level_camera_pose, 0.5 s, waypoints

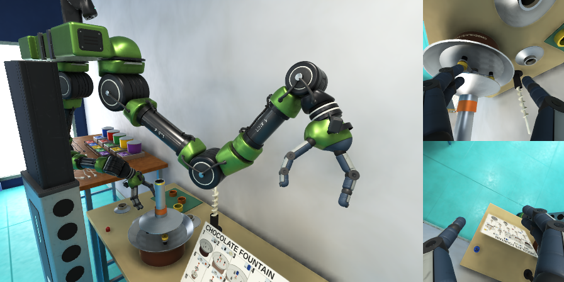R 207 216 422, -31 85 -42, -93 -19 32, 97, tips 0 -58 146, 12 56 147, -12 56 147. L -306 609 1036, 49 86 -18, 42 -5 91, 100, tips 0 59 146, 12 -58 147, -12 -58 147. Base. Camera 810, 1 28 96, 100 -2 0
R552554355469585458407481532097t500500500i500500500m500500500 L424652509549586482542495591100t500500500i500500500m500500500 B500500500

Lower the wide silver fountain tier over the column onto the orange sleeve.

R552554355469585458407481532098t500499500i500501500m500501500 L411682535549587491533491594100m500501500
